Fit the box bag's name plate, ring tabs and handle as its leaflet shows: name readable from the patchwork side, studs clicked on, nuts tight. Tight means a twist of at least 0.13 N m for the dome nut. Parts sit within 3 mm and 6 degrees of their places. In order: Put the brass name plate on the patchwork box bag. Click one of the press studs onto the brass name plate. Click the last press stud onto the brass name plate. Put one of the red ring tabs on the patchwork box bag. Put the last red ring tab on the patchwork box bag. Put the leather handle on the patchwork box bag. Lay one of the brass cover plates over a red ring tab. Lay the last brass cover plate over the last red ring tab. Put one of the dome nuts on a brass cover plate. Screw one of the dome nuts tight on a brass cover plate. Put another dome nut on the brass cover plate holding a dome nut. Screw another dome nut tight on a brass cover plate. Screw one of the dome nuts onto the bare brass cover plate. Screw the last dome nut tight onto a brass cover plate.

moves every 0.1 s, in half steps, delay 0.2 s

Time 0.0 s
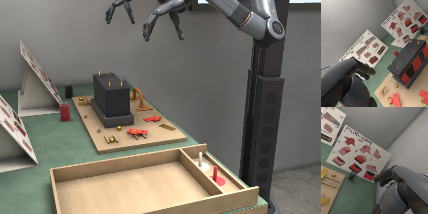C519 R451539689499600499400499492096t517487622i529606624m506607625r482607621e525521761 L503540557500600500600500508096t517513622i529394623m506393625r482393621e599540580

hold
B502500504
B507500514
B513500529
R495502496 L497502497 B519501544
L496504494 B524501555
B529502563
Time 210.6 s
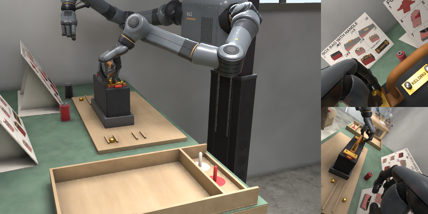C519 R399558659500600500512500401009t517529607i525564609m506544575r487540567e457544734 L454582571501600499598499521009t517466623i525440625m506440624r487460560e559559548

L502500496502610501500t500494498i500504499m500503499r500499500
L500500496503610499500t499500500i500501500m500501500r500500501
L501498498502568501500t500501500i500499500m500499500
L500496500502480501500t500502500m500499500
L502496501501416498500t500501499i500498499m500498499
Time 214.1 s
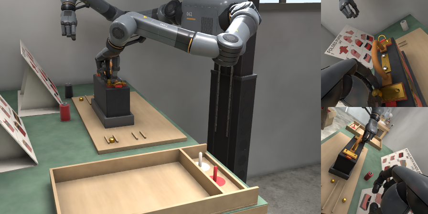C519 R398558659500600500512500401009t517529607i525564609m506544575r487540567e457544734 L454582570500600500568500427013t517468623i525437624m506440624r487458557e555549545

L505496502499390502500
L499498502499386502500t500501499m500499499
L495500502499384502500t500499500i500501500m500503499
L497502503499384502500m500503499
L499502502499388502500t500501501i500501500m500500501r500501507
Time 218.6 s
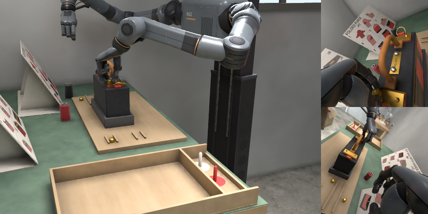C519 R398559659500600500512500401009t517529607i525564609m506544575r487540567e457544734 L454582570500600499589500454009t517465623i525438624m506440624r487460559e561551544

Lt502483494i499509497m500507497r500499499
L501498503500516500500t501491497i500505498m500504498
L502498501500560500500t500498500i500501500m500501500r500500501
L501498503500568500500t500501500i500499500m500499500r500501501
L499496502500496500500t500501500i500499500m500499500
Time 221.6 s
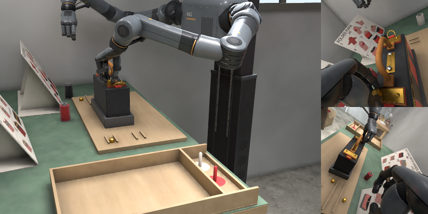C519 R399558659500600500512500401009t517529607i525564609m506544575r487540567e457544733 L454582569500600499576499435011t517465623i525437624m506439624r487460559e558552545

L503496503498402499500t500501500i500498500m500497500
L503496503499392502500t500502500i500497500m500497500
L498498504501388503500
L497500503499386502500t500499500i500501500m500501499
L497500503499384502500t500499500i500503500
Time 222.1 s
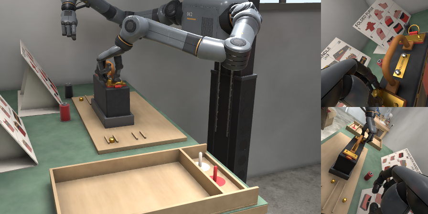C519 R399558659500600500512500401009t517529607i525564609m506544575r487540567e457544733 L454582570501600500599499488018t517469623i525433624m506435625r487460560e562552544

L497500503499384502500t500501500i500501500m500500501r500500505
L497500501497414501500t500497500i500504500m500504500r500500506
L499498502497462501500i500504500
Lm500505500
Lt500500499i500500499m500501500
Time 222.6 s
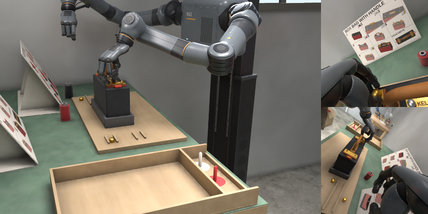C519 R398558659500600500512500401009t517529607i525564609m506544575r487540567e457544733 L453582571500600501570499572015t517468623i525436625m506437625r487460565e552558551

Lt501488496i500505498m500506497r500500499
L500500500t502478492i499511496m500510495r500500497
L500500500500530500500t503474490i499513496m500511494
L501498498500576500500t504473488i499514495m500512494r500500497
L501498498500606500500t504474489i499514495r500500497
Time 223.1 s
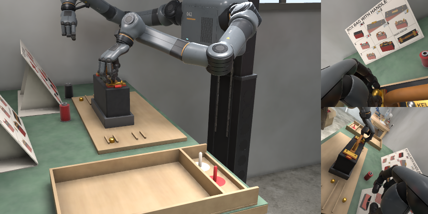C519 R399558659500600500512500401009t517529607i525564609m506544575r487540567e457544734 L454582571501600500571500570010t516465623i525438624m506440624r487460564e551559552

L503498499500614500500t504476490m500512495
L501498498500612500500t503477491i499513496m500511495r500500497
L501500498502610501500t503479491r500500497
L502498501501586503500t502481492i499512496m500510495
L501498503501540503500t502482493m500509496r500499498
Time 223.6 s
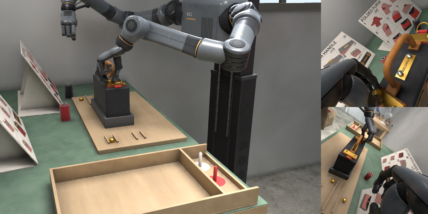C519 R399558659500600500512500401009t517529607i525564609m506544575r487540567e457544733 L454582570501600499598499479009t517464622i525437624m506440624r487460560e562554544

L501498503502510501500t502483494i499511497
Lm500508497r500499499
Li499510497r500499499
L501500503498524499500t501491497i500505498m500504498
L500500500499568497500t500499500i500499500m500500499r500501500
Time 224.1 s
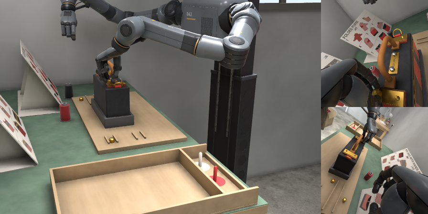C519 R399558659500600500512500401009t517529607i525564609m506544575r487540567e457544733 L454582570500600500588500452010t516465623i525438625m506440624r487459558e561551544

L499500502501556498500t500501500i500499500m500499500r500501501
L499498502500480500500t500502500i500499500m500499500
L504496502498416499500t501501499i500498500m500498500e544520489
L505496502499392502500t500501499i500497500m500497500e539540500
L501496503501388503500i500497500
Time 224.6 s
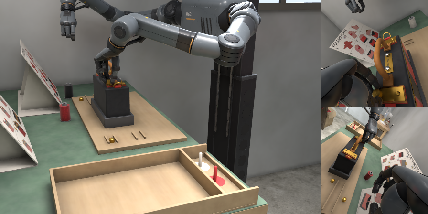C519 R398559659500600500512500401009t517529607i525564609m506544575r487540567e457544734 L453582570501600499582499442015t516468623i525436625m506438624r487459558e557549545

L497498503499386502500t500501500
L495500502499384502500t501502501i500501500r500501509
L497502503499384502500t501498500i500503499m500502499r500501508
L499500502499398502500t500503501i500501500m500500501r500500507
L499500502497442501500t500498501i500504500m500504501
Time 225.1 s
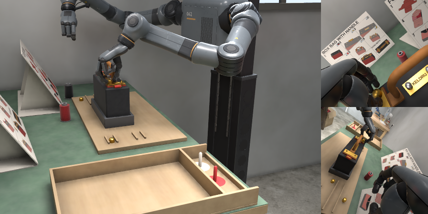C519 R399558659500600500512500401009t517529607i525564609m506544575r487540567e457544734 L454582570501600501590498543019t517470623i525433625m506435624r487460562e559558548

L500498500t500498501
L501498498497496501500t500496500i500504500m500500499
L503500499i500501500m500503499
Lt501490496i500505498m500506497r500500498
Lt502482494i499509497m500511496r500500497
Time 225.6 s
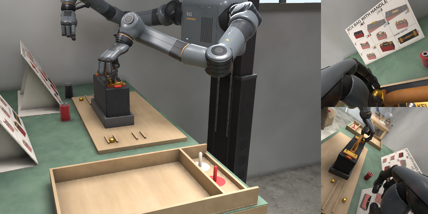C519 R399558659500600500512500401009t517529607i525564609m506544575r487540567e457544734 L453582570500600500569500573014t517468624i525437625m506437625r487460567e550560553

Lt502482494i499510497
L501498498500516500500t502481493i499511497m500510496r500500497
L501498498500558500500t502485495i499508497m500507497r500500497
L501498498500596500500
L503498499500612500500t502484494i499509497m500507497r500500497
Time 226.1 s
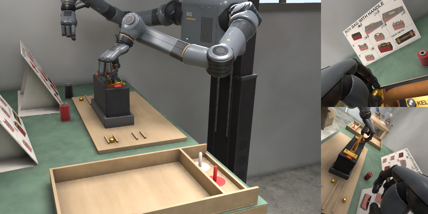C519 R398558659500600500512500401009t517529607i525564609m506544575r487540567e457544734 L453582570501600500576500565010t517466623i525438624m506440624r487460563e551560552

L503498499500616500500t502482493m500508496
L501498498502614501500t501482493i499511496m500509496r500499497
L500498500502610501500t501487496i499508498m500507498r500500499
L500498500502608501500t500497499i500502499m500502499r500500501
L501498503502596501500t500501500i500499500m500499500
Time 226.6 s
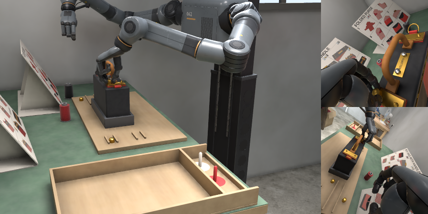C519 R399558659500600500512500401009t517529607i525564609m506544575r487540567e457544733 L454582570501600499594499467009t518465622i525437624m506440624r487459559e562554545

L501496503502518501500t500502500i500499500m500499500
L501496503500434500500t500501500i500498500m500498500
L504496502500398500500t500501500i500497500m500497500
L503496503499390502500
L498498504499388502500
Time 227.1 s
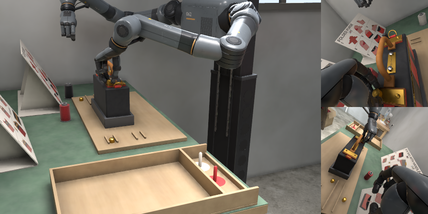C519 R398559659500600500512500401009t517529607i525564609m506544575r487540567e457544734 L454582570501600499588499453015t517468623i525435624m506438625r487459560e559551545

L497500503499386502500t500499500i500501500m500502499
L497500503499384502500i500502500
L497500503499386502500t500500501i500501500m500501500r500500507
L499500502497422503500t500498500i500504500m500504500
Lt500502500
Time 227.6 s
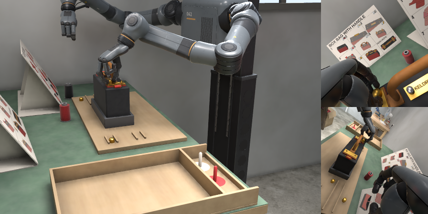C519 R399558659500600500512500401009t517529607i525564609m506544575r487540567e457544733 L454582570501600501584498554016t517468623i525435624m506437624r487459560e557557548

L500500500500494500500i500504500m500499500
L500498500500498500500t500496499i500501499m500501499
L502498501t501483495i500506498m500506497r500500498
Lt503473490i499511496m500512495r500500497
Lt502479493i499510497m500510497
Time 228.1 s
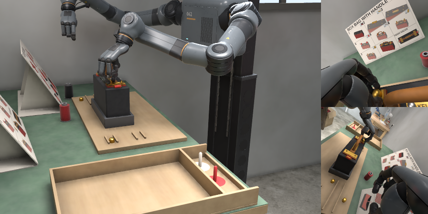C519 R399558659500600500512500401009t517529607i525564609m506544575r487540567e457544734 L453582570500600500569500573014t517468623i525437624m506438624r487459567e550559552

L500498500500504500500t503481493m500509496r500500497
L499500497500540500500t503482494r500500497
L501500498500586500500t503484494m500508496
L501500498500610500500t503482494r500500497
L501500498500614500500t502480492i499511496m500508496
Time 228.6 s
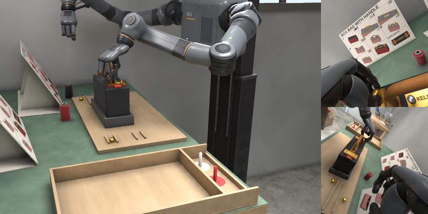C519 R399558659500600500512500401009t517529607i525564609m506544575r487540567e457544733 L454582570501600500583499556010t517465623i525437624m506440624r487459562e553558550

L501500498502612501500t502479492i499512496m500509496r500500497
L500500500502610501500r500499497
L499498502501578503500t502480492
L501498503501532503500r500499498
L501498503502506501500
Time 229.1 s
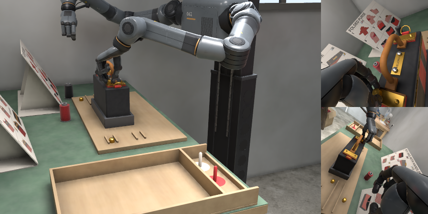C519 R399558659500600500512500401009t517529607i525564609m506544575r487540567e457544733 L454582570501600499591499458009t517465623i525437624m506440623r487459558e561552544

Lt502481492i499511496r500499499
L500498504500500500500t501483494i499510497m500508497
L501500503500532500500t501492498i500505499m500504499
L501500503501576498500t501500500i500499500m500499500r500501500
L501498503500544500500t500501500i500499500
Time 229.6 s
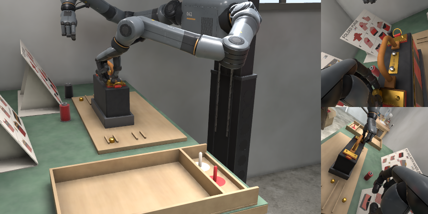C519 R399558659500600500512500401009t517529607i525564609m506544575r487540567e457544733 L454582570500600499586500449010t517465623i525437624m506440624r486457556e560551544

L499498502500462500500t500501500i500498500m500498500
L504498502498408499500t500501500i500497500m500498500e544526491
L505496504499392502500m500497500e534540502
L501496503501388503500
L497500503499386502500m500500499
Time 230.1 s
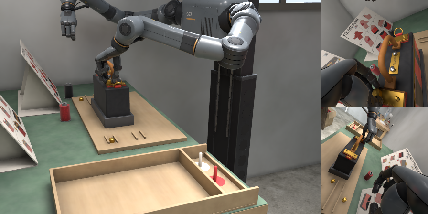C519 R399558659500600500512500401009t517529607i525564609m506544575r487540567e457544734 L454582570501600499593498464016t517468623i525434624m506436624r487458556e560551544

L497502503499384502500t500499499i500502500m500503499
L497500503499384502500t500500499i500503500m500502500r500500501
L499500502499406502500t499498500i500504500m500503501r500501510
L499498502497452503500t499503501i500504500m500503501
L500498500497486501500i500499500m500499500
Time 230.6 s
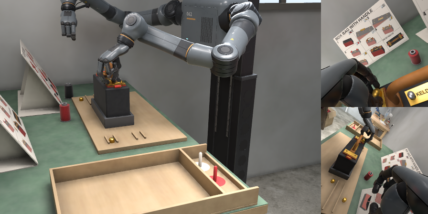C519 R399558659500600500512500401009t517529607i525564609m506544575r487540567e457544734 L453582570501600501573498568015t517468623i525436624m506437624r487459559e552560552

Lt501492498i500504499m500503498r500500502
Lt502479493i499510497m500509496r500500497
Lt504470487i499515495m500513494r500500497
Lt502479492i499512496m500509496r500500497
Lt502482494m500508497r500500497
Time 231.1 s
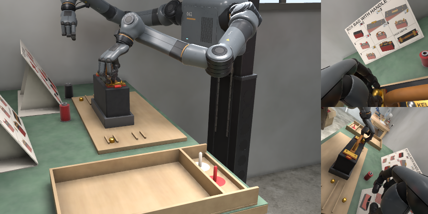C519 R399558659500600500512500401009t517529607i525564609m506544575r487540567e457544734 L454582570501600500569499572010t517466623i525437624m506440623r487460564e550560553

L499498497500522500500t502483494
L501498498500566500500t502484494r500500497
L503498499500600500500t502483494i499510497m500507497r500500497
L503500499499614502500t502482494i499511497m500508497e553474465
L503500499499616502500t502481492i499512496r500499498
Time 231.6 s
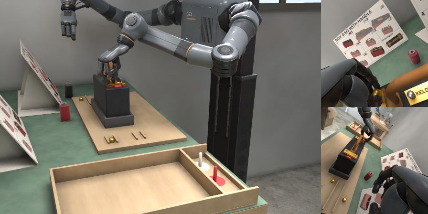C519 R399558659500600500512500401009t517529607i525564609m506544575r487540567e457544733 L454582570502600500593499536010t517466623i525438624m506440623r487459560e558559548

L500498500502612501500r500499498
L499500502502594501500t500483493m500506497
L499500506502552501500t500486496i499513496m500503499r500499499
Lt501485495i499515495
L503500508r500499499
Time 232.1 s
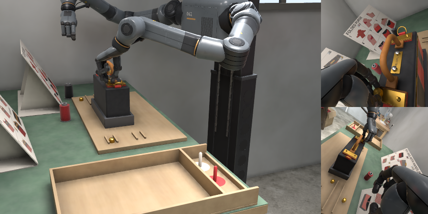C519 R399558659500600500512500401009t517529607i525564609m506544575r487540567e457544733 L454582569500600499589500455007t517464622i525435625m506445622r487458557e561552544

Lt502486495i499514495m500499500
Lt502487495
Lt501488496i499512496
L501502507500530500500t501494498i500506498
L502504505500574500500t500499500i500499500m500500501
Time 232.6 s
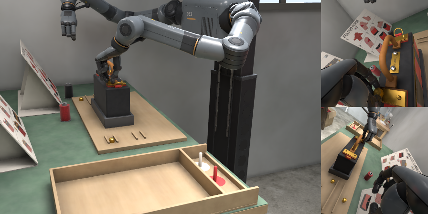C519 R399558659500600500512500401009t517529607i525564609m506544575r487540567e457544733 L454582569500600500588500452008t517465622i525436625m506445622r486457556e560552544

L502502505500576500500t500501500i500499500m500499501
L501496507501540498500t499502500i500499500m500497501
L502494505501486498500t500501500i500498500m500496501
L503496503499432497500t500501499i500497500m500495500
L504500502498400499500t501502500i500498500m500496500
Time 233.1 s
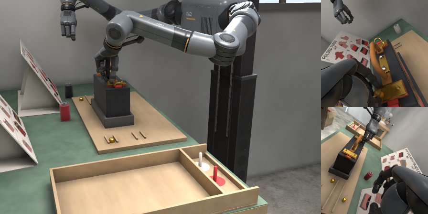C519 R398559659500600500511500401009t517529607i525564609m506544575r487540567e457544734 L453581570500600500562500421013t516469623i525434625m506444622r486457556e553549546

L502500501499392502500
L499500502501390503500t500501500
L497502501500386500500
L498502504500384500500t500501500i500501500m500498500r500501502
L498500504499384502500m500497501r500501505
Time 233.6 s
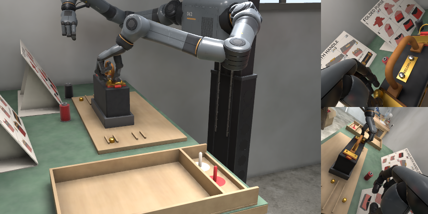C519 R399558659500600500512500401009t517529607i525564609m506544575r487540567e457544734 L454581570501600500600499503018t517470623i525432625m506439622r486457556e562552544

L499498502497402503500t500502501m500496502r500502506
L499498502497446503500i500501500r500501505
L500498500497482501500r500501504
Lt500501500m500499500r500500504
Lm500499500
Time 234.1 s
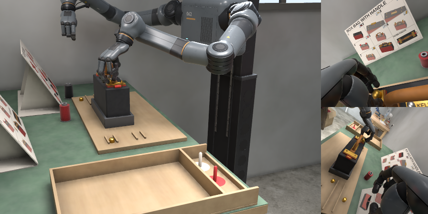C519 R398559659500600500512500401009t517529607i525564609m506544575r487540567e457544734 L453582571500600500569500572021t516472623i525433625m506435624r487459562e551558551

Lr500500502
Lt500499500i500502499m500501500r500500502
L500502500t501497500i500503499r500500501
L500506500t501500500i500502500m500501500
L500506500t500496500i500504500m500504500
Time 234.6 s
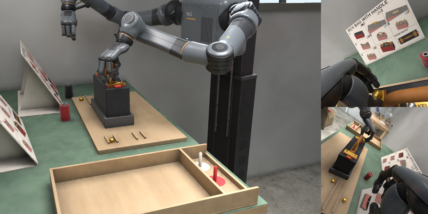C519 R399558659500600500512500401009t517529607i525564609m506544575r487540567e457544734 L453581571500600500569500573021t516472623i525434625m506434624r487460566e550558551

Lm500504500
Li500505500m500504500
L500500500t500496500i500499500m500505500
Lt501497499i500502499m500502499
Lt502485495i499507497m500507497r500500498
Lt503478492i499512496m500509495r500500497
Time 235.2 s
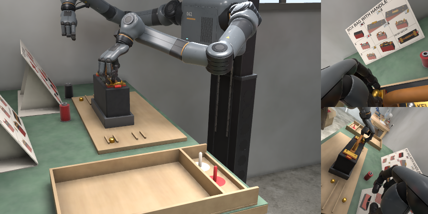C519 R399558659500600500512500401009t517529607i525564609m506544575r487540567e457544734 L453582570500600500569500573013t517468624i525438625m506439625r487459567e550558551

Lt502480493
Lt502480493m500510496r500500497
Lt502479492i499511496r500500497
L500498500500516500500m500510495
L500498500500534500500t502478491i499512496r500500497
L500498500500544500500t503475489i499513495m500511494
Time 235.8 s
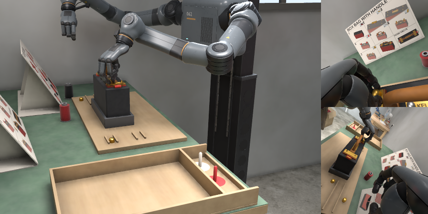C519 R399558659500600500512500401009t517529607i525564609m506544575r487540567e457544734 L453583571500600500572500569010t517466623i525439624m506440624r487459562e551558551

L500498500500546500500t502473488i499515495m500513494r500500497
L500498500500546500500t501472488i499516494r500499497
L499498502502546501500t499473488i499517494
L499498502502546501500
L499498502500546500500m500511494r500499499
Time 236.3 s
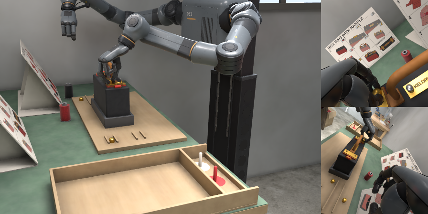C519 R399558659500600500512500401009t517529607i525564609m506544575r487540567e457544733 L454583570501600500593499538009t520465623i525438624m506442624r487459558e558557547

L499498502500546500500
L499498502500546500500
L500500504500548500500
L500500504500548500500t502473488i498519493m500507497
L500502504501546498500i498520492m500501501
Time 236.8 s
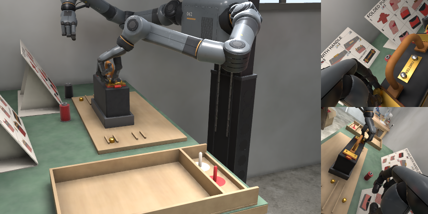C519 R399558659500600500512500401009t517529607i525564609m506544575r487540567e457544733 L454582570500600499600500495006t515464622i525437625m506446621r486458556e562554544

L500504504501546498500i498522491m500496503
L499506506501546498500t506478491i498524491m500504499
L499506506501546498500
L502510505501546498500t507478491i498519494
L504516502501546498500t507480491i499511496
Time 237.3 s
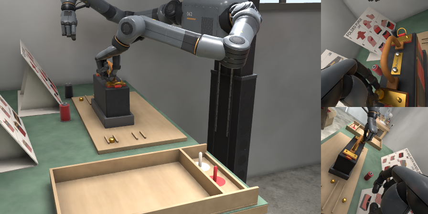C519 R399558659500600500512500401009t517529607i525564609m506544575r487540567e457544733 L453581570499600499588501453000t513457620i525441624m506450620r486458556e561551544

L505516502500546496500t506482493m500502499r500500501
L504518502500546496500
L504518502500532496500t505480491i499512495m500504498
hold
L505518502t505478490i499513495
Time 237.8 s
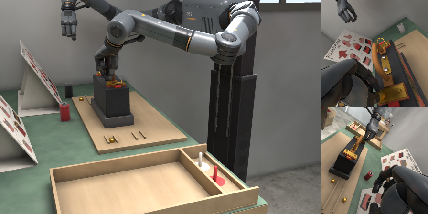C519 R399558659500600500511500401009t517529607i525564609m506544575r487540567e457544734 L453580570498600500562501421000t515459621i524444624m506450621r487458557e554548546

hold
L498500499500500500500t505476489i499514495m500506497
hold
Lr500500499
Lt504479490i499512495m500508496
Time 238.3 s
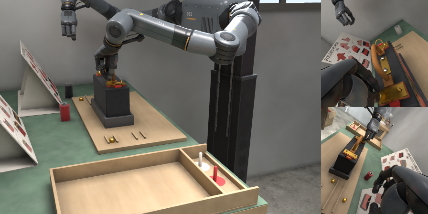C519 R399558659500600500512500401009t517529607i525564609m506544575r487540567e457544734 L453579570497600500560502420000t516455621i524446623m506450621r487458557e552548546

L498500499500500500500t504478489
Li499513495m500509496
Lt504478489
Lt504478488
Li499512494
L503502499t503481489i499510495m500507496
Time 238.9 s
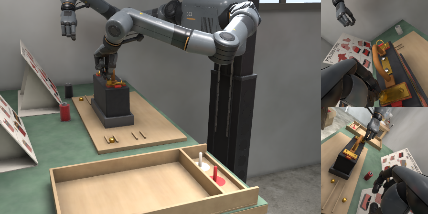C519 R399558659500600500512500401009t517529607i525564609m506544575r487540567e457544734 L452579570497600500560502420000t516455621i524447624m506450622r486458556e552548546

Lt502495496i500500499m500498500r500501504
Lt500513501i501489501m500486502r500502508
Lt499521502i501484502m500484503r500501507
Lt499519503m500485503r500500506
Lr500500504
Lt500503501i500498500m500497501
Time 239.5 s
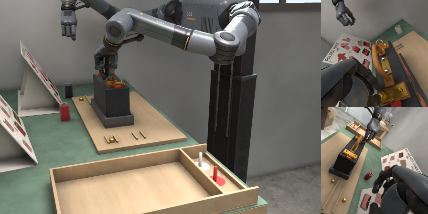C519 R399558659500600500512500401009t517529607i525564609m506544575r487540567e457544734 L452579570497600500560502420015t516468621i525436625m506437624r487459564e552548546

Lt501500501
L502502501501500498500i500501500m500501500
L505510502500500496500
L507512503498480495500
L504508500499436497500
L503502499500402500500t501499500i500501499
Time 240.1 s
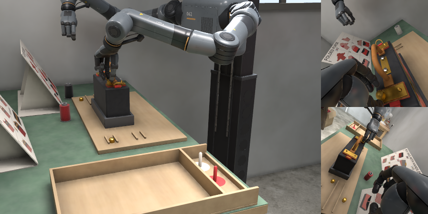C519 R399558659500600500512500401009t517529607i525564609m506544575r487540567e457544734 L453580570499600500560501420025t516474623i525432625m506432625r487459567e552548546

L503500503500392500500
L500500504501392503500t500499500
L497500503501388503500
L496500505500386500500
L498502504500386500500
